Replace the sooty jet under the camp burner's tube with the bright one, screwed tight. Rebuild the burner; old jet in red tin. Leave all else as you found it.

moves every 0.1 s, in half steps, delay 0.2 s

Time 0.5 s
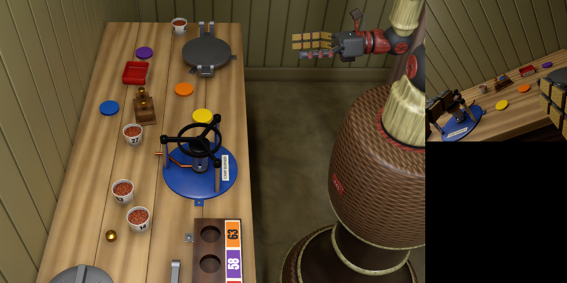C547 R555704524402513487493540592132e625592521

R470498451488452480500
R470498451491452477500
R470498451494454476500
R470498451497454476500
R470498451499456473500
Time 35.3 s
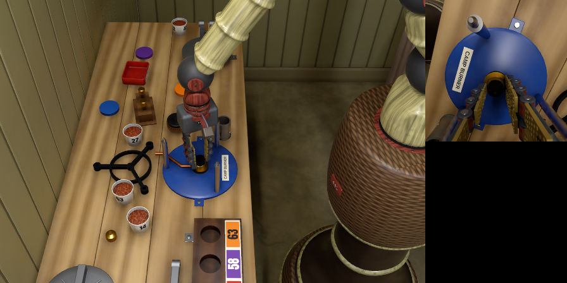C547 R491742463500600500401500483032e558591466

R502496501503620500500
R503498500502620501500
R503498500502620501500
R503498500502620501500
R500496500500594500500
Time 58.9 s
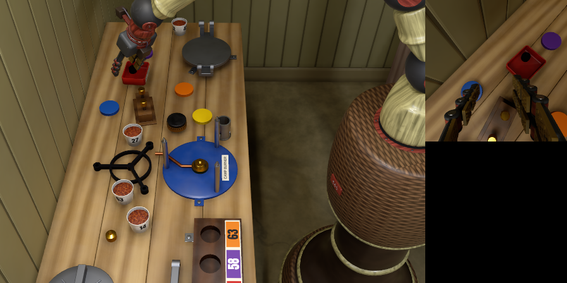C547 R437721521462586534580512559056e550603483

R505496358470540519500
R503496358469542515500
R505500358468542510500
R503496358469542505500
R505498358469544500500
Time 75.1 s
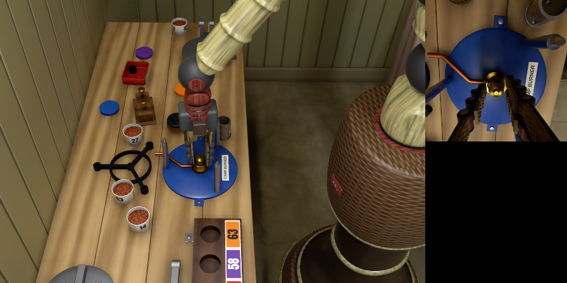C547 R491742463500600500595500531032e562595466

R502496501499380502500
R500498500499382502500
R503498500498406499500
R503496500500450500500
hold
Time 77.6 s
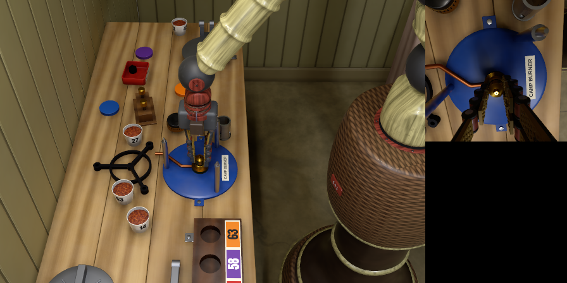C547 R491742463499600500596501472023e562594466

R503496500500620500500
R503496500501620498500
R503496500501620498500
R503496500501620498500
R503498500502620501500
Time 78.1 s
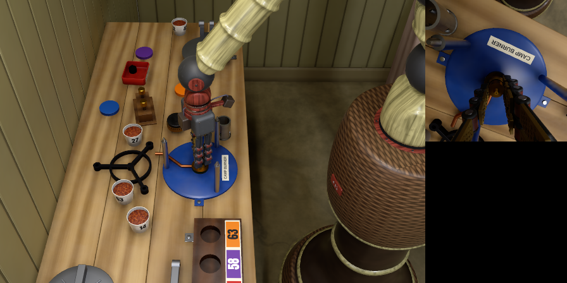C547 R491742463500600500514500401023e562595466

R503498500502620501500
R503498500503620500500
R501498498501620498500
R501498498501620498500
R501498498503620500500
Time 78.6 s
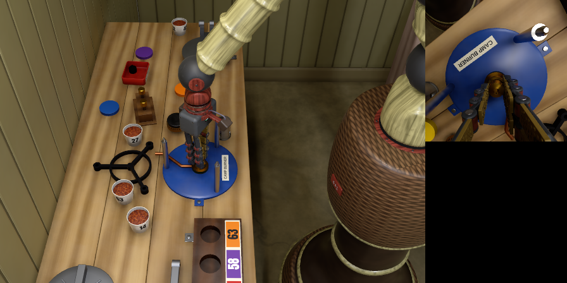C547 R491742463500600500422500438023e561594466

R501498498503620500500
R501498498503620500500
R503498500500620500500
R503498500502620501500
R503498500502620501500
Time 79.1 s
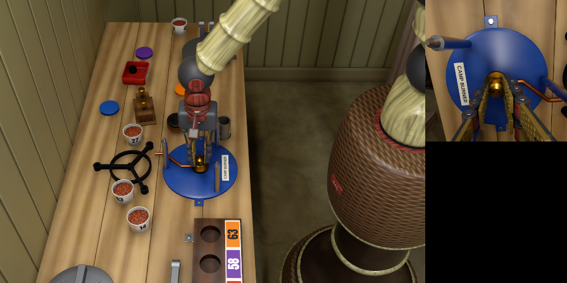C547 R491742463500600500407500536023e561595466

R503498500503620500500
R503498500500620500500
R503498500500594500500
R503498500500550500500
hold
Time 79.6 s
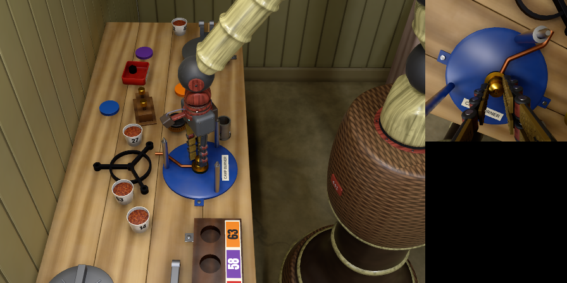C547 R491742463500600499473500596023e561594466

hold
hold
R503498500501500498510
R503498500500500500509
R503498500500500500500
hold
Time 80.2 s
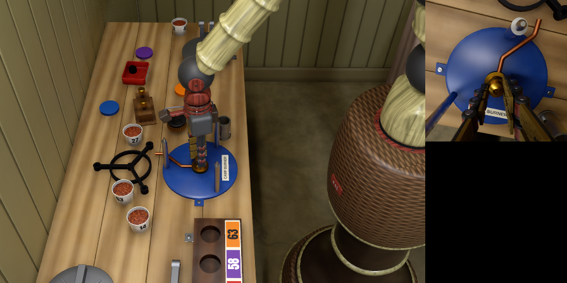C547 R491742463500600499475500597023e561594466

R500496500
hold
R502496501500476500500
R502496501500432500500
R503496500499396502500
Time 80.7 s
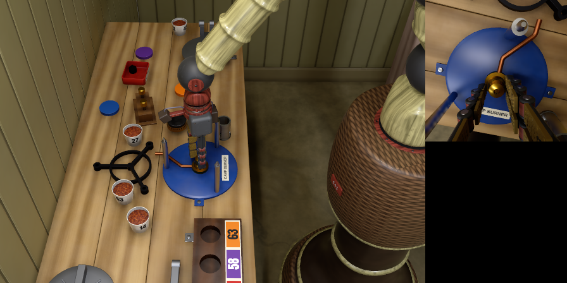C547 R491742463500600500470500595032e561595466

R503496500499382502500
R503496500497380500500
R502496501498380499500
R502498501498380499500
R502498501499380502500
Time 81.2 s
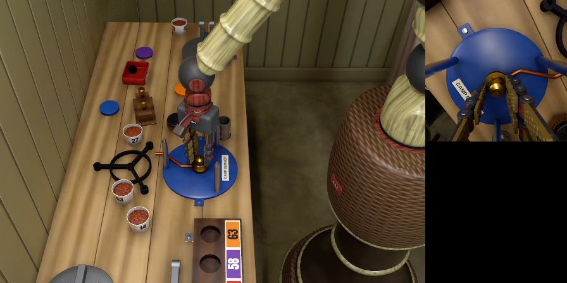C547 R491742463500600500404500529032e561594466

R502496501497380500500
R502496501497380500500
R503496500497380500500
R503498500499380502500
R502496501499380502500
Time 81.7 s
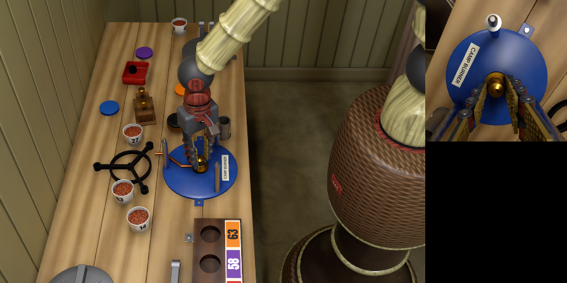C547 R491742463500600499434500425032e561594466

R502496501500380500500
R502496501500380500500
R503498500498380499500
R503498500497380500500
R502496501497380500500
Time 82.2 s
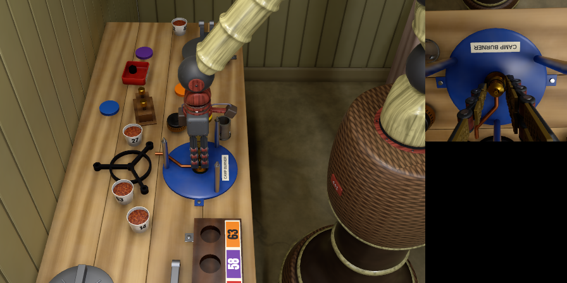C547 R492742463500600500522500402032e561594466

R502496501499380502500
R502496501499380502500
R503496500499382502500
R503496500500382500500
R503498500500380500500
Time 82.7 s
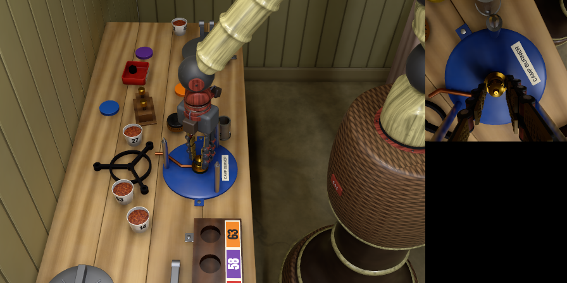C547 R491742463500600500598500479032e562594466

R500498500498380499500
R502496501497380500500
R502496501497380500500
R503496500499380502500
R503496500499380502500
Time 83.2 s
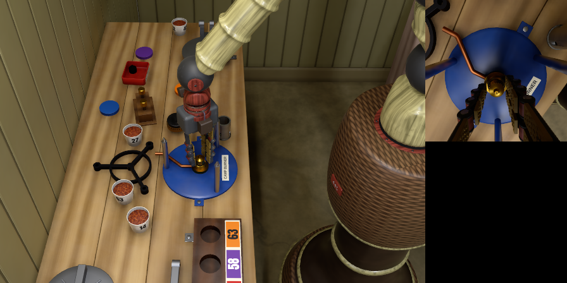C547 R491742463500600500575500567032e561594466

R503496500499406502500
R502498501498450499500
R502498501
R502498501500498500500
R503496500502500501482
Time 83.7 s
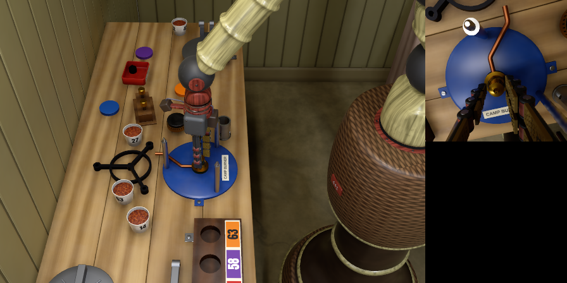C547 R491742463500600500520500598032e561594466

R503496500
hold
hold
hold
hold
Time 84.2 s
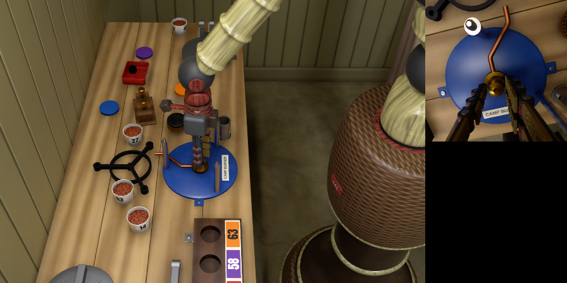C547 R491742463500600500520500598025e561594466

hold
hold
R502496501500524500500
R502496501500570500500
R502496501500604500500
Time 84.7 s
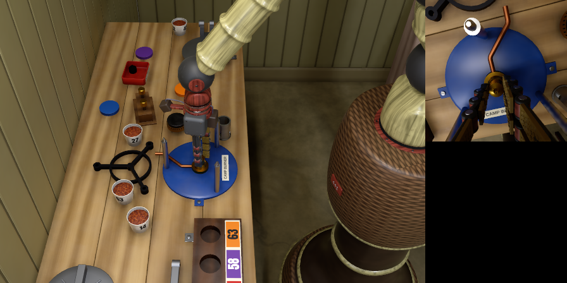C547 R491742463500600500531500595023e561594466

R502496501502618501500
R502496501503620500500
R503496500503620500500
R503496500501620498500
R503496500500620500500
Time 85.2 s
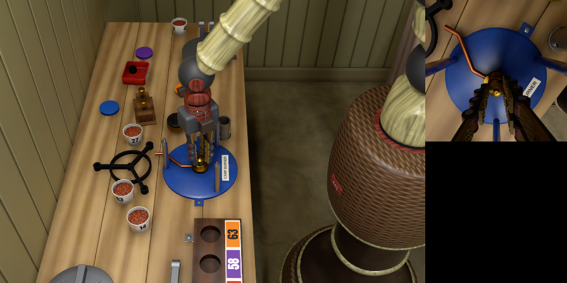C547 R491742463500600500594500534023e561594466

R503496500500620500500
R503496500501620498500
R503496500501620498500
R503498500501620498500
R503498500501620498500
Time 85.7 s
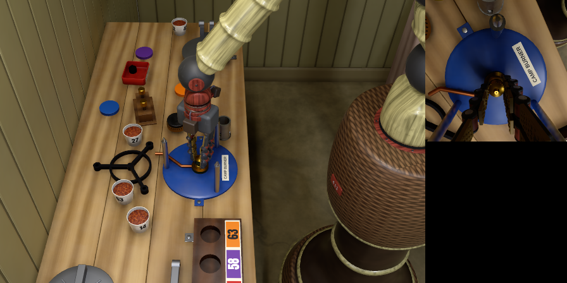C547 R491742463500600500577500436023e561594466

R503498500501620498500
R503498500502620501500
R503498500502620501500
R503498500502620501500
R503498500501620498500
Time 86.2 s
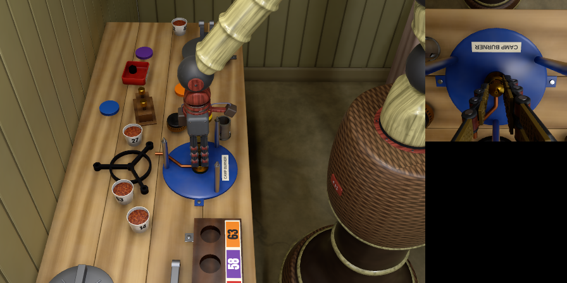C547 R491742463500600500483500401023e561594466

R503498500501620498500
R503498500501620498500
R501498498503620500500
R501498498503620500500
R501498498503618500500
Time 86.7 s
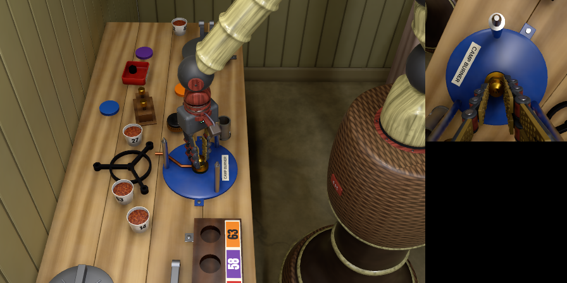C547 R491742463500600500406500465023e561594466

R501498498502620501500
R501498498502620501500
R501498498502620501500
R503498500502620501500
R503498500502620501500
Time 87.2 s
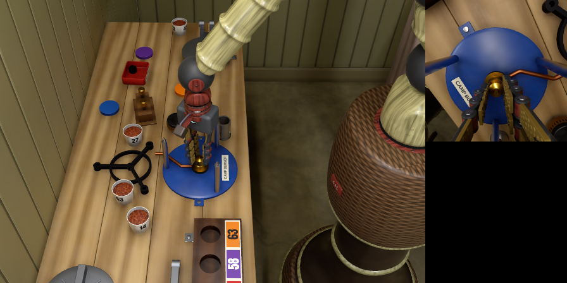C547 R491742463500600500429500571023e561594466

R503498500500594500500
R503498500500550500500
hold
hold
hold
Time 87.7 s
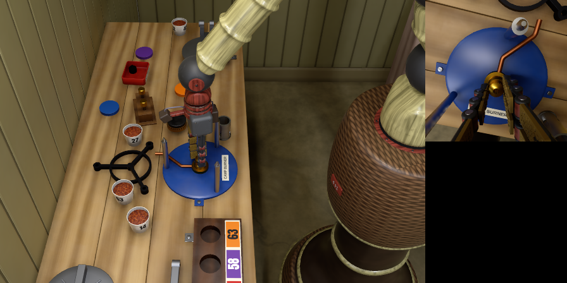C547 R491742463500600500475500597023e561594466

R503498500500500500510
R503498500500500500509
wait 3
R500496500
hold
hold
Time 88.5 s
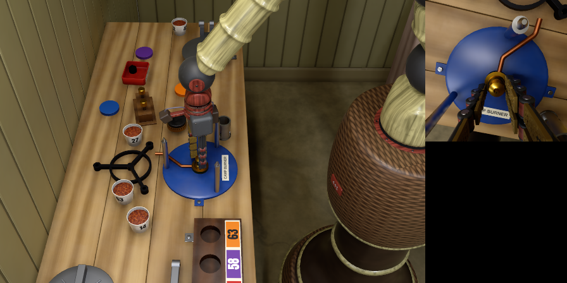C547 R492743463500600500475500597032e561594466

R502496501500478500500
R502496501500438500500
R503496500500404500500
R503498500499392502500
R503496500497390500500
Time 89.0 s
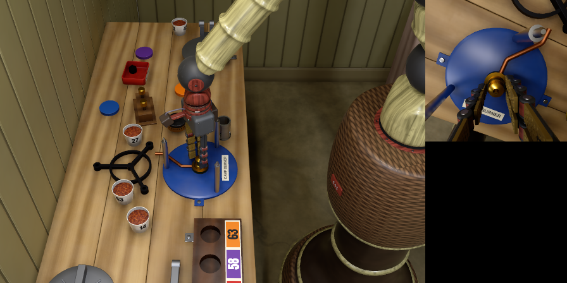C547 R491742463500600500442500582032e561594466

R502496501498390499500
R502496501500390500500
R502498501499390502500
R503496500497390500500
R502496501498390499500
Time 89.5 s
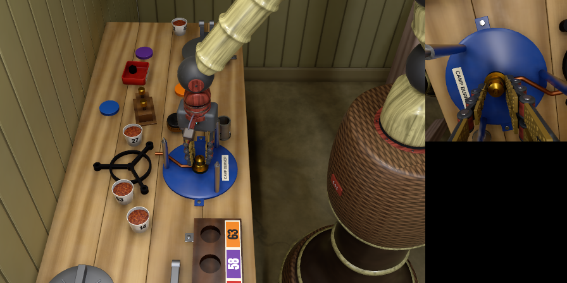C547 R491742463500600500400500500032e561594466

R502496501500412500500
R503498500500454500500
hold
hold
R502496501500500500482
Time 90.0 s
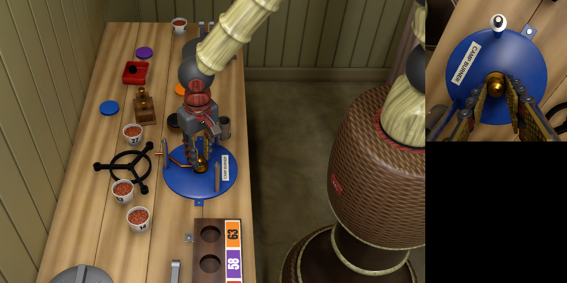C547 R491742463500600500417500444032e561594466

hold
hold
hold
hold
hold
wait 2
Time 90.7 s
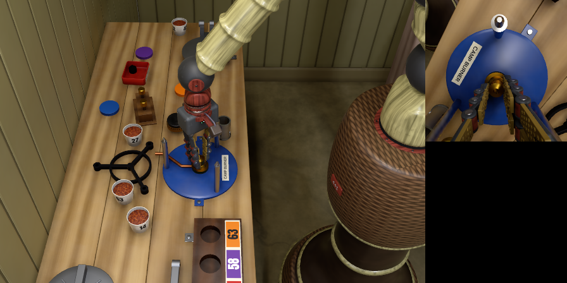C547 R491742463500600500417500444023e561594466

R502498501500522500500
R502498501500564500500
R502498501502596501500
R502498501502608501500
R502498501502608501500
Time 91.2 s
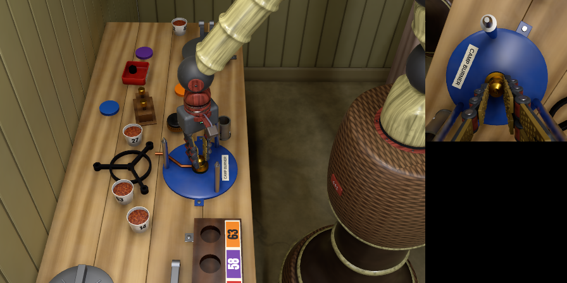C547 R491742463500600500405500469023e561594466

R502498501500610500500
R502498501503610500500
R502498501503610500500
R502498501503610500500
R503498500502610501500
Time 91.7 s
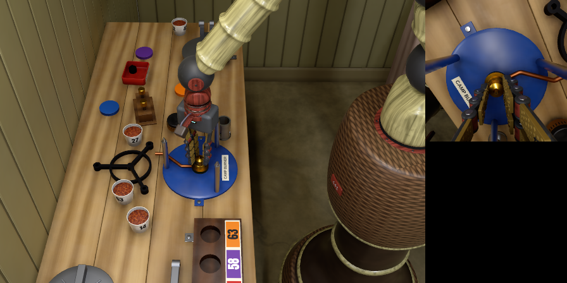C547 R491742463500600500425500566023e561594466

R502498501502588501500
R502498501500548500500
hold
hold
R503498500500500500517
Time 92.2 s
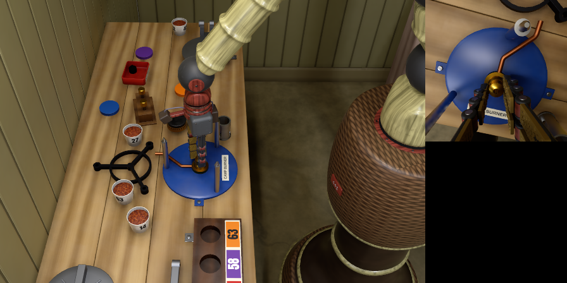C547 R491742463500600500474500597023e561594466

hold
hold
hold
hold
hold
hold
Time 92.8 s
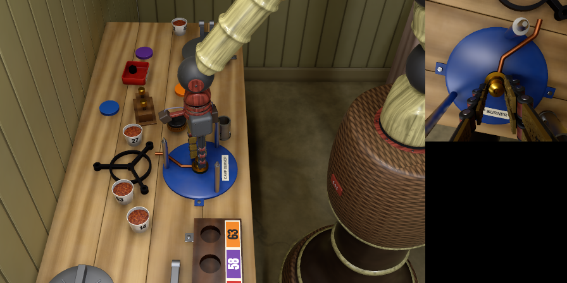C547 R491743463500600500474500597036e561594466

hold
R502494501
R502476501
R502454501500500500532
R503426503500500503500
R505410507499500504500
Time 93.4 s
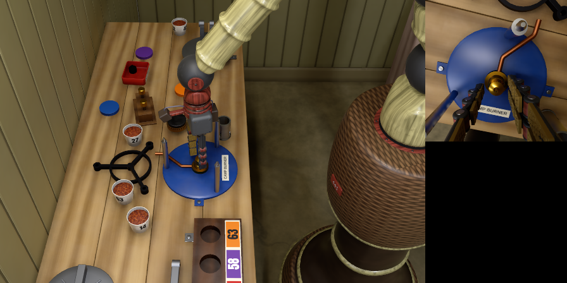C547 R491739463500600500474500597040e563592466

R508398515496498507500
R513398524495496509500
R519404540491492513500
R527418552488490521500
R537442568485488530500
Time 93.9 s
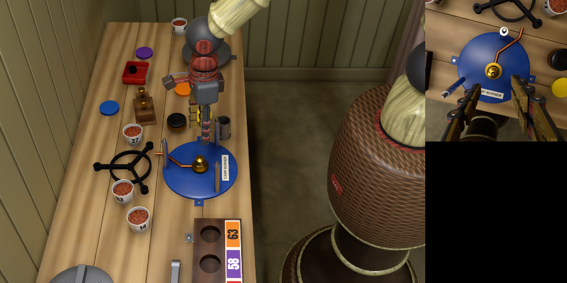C547 R495713469491599495471502596064e581579469

R543466579483486535500
R544494582485486537500
R539512578487486537500
R534534568490488533500
R527552557491490529500
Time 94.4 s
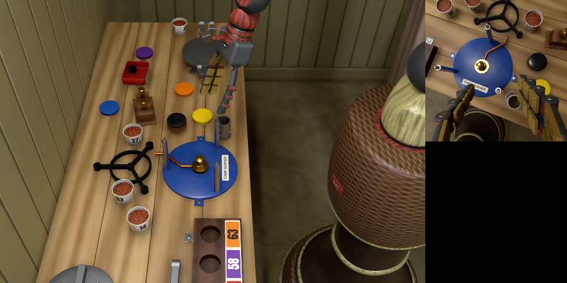C547 R504709486465592482460503592072e602575476

R520570541493494520500
R514576527497496513500
R510572513499498507500
R506558505
R504536498
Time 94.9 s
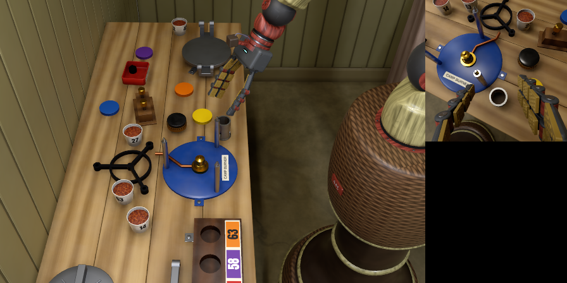C547 R509727497452584475455501589072e602587482

hold
R503498497502500501500
hold
hold
hold
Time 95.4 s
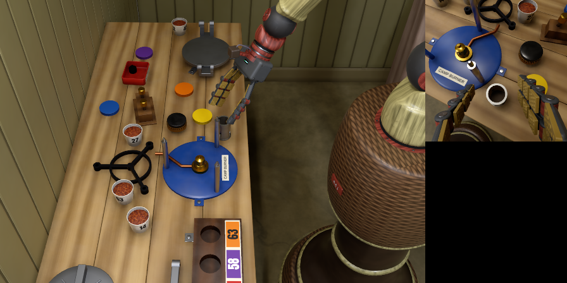C547 R509731496452584475455500589072e600591483

R500518500
R499538502500500500482
R500550500
R500544500
R503536497
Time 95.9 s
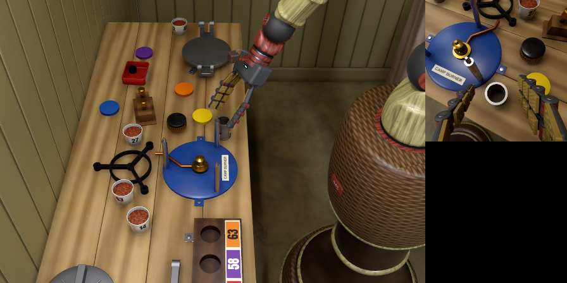C547 R509737497452584475455500589072e597595485

R504526498
R504514498
hold
hold
R503496500500500500476
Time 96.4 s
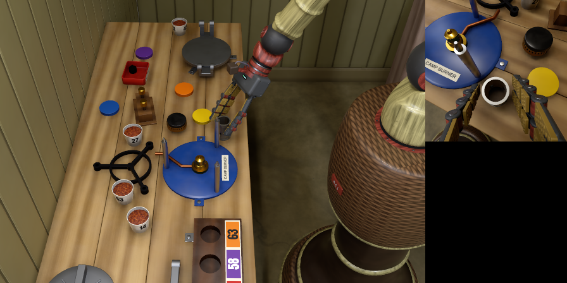C547 R509744496452584475455500589054e594599486

hold
hold
hold
hold
hold
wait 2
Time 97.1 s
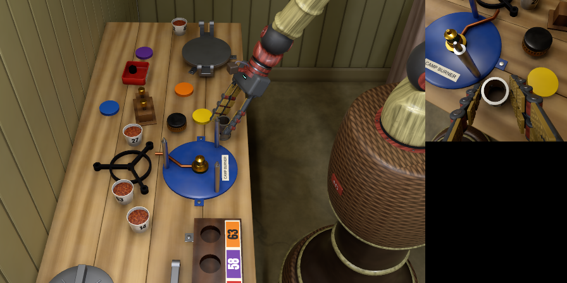C547 R509744496452584475455500589040e594599486

hold
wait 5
R503496497
hold
hold
hold
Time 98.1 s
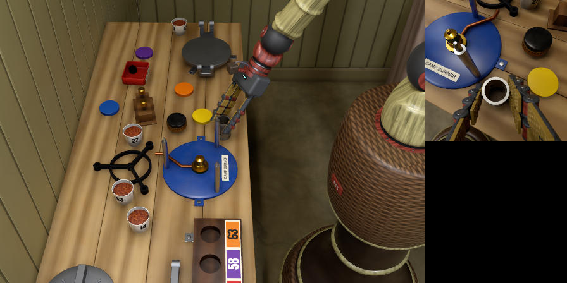C547 R509744496452584475455501589039e594599486

R503470500
R503440500
R500406500
R501394496500498500500
R498384490500496500500
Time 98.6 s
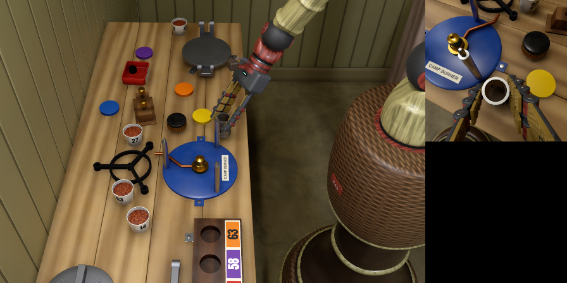C547 R509734496451584475455500589039e598592484

R496384486501494498500
R493388481500490497500
R488398474500486497500
R483426465500482497500
R479456453501478498500
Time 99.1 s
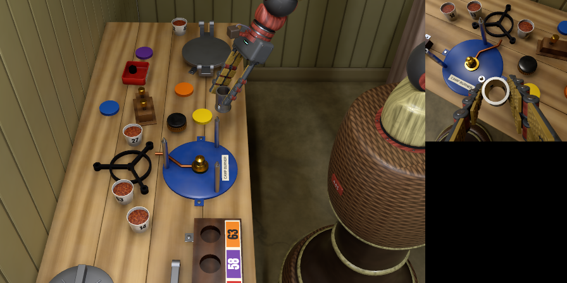C547 R508709493453584474451500587039e608577478

R474482438500470500500
R466492426499464502500
R462506421497462500500
R464522422496464502500
R470544433497468503500
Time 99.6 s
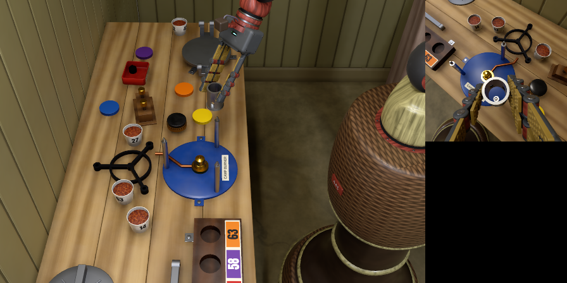C547 R500702479462585464431500573039e602577477

R478564445496474505500
R487578463497482503500
R493582478497490503500
R496574489
R501558496
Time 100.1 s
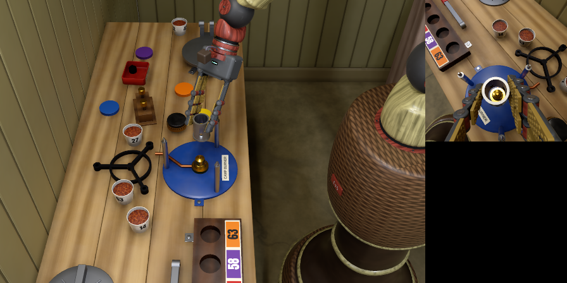C547 R493717465471584455417500555039e585586479

R503532500
hold
hold
hold
hold
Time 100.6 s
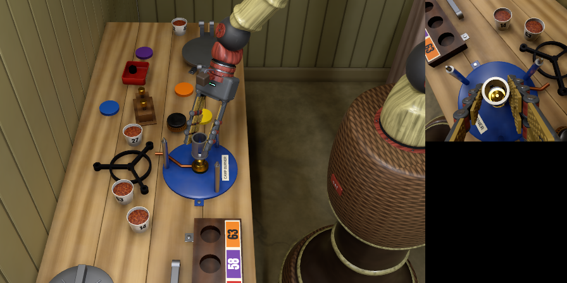C547 R492727464470584454416500555039e581590480

R500516500
R500536500
R502546501
R500536500
R503524500
